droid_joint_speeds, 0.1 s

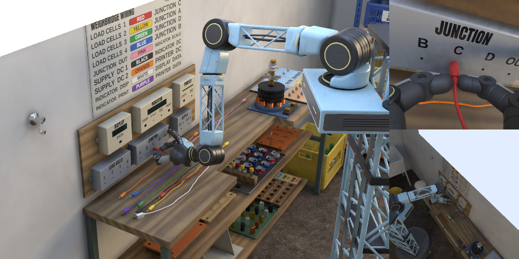R joints 39 90 18 104 2 -89 60, 703 -311 888, 78 -57 -26, -54 -82 21, 5, tips 0 -14 158, 30 103 173, 0 14 161, -30 98 174. Torso joints 801. Base. Camera 536 1766 2041, 1 -89 -45, -100 -1 1

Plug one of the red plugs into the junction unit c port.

[0.00, 0.00, 0.00, 0.00, 0.00, 0.00, 0.00, 0.96, 0.000, -0.041, 0.010, 0.000, 0.000, 0.000, 0.000, 0.069, 0.020, 0.000, 0.071, -0.053, 0.000, 0.000, 0.000, 0.00]
